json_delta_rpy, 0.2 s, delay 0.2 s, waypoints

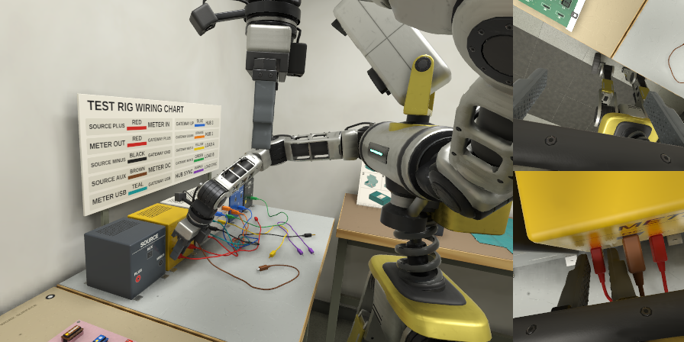R 571 -109 55, 46 -13 -88, -27 -96 0, 21. L 344 242 423, 0 0 -100, 0 -100 0, 110. Base. Camera 329 635 453, 5 -98 -20, -100 -7 6

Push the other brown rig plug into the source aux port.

{"right": {"position": {"x": -2.4, "y": 0.0, "z": 6.9}, "rotation": {"roll": 0.1, "pitch": -0.9, "yaw": 0.0}, "grip": 0.14}, "left": {"position": {"x": 0.1, "y": 0.3, "z": -0.2}}, "base": {"forward": -0.2, "left": 0.0, "turn_left": 0.0}}
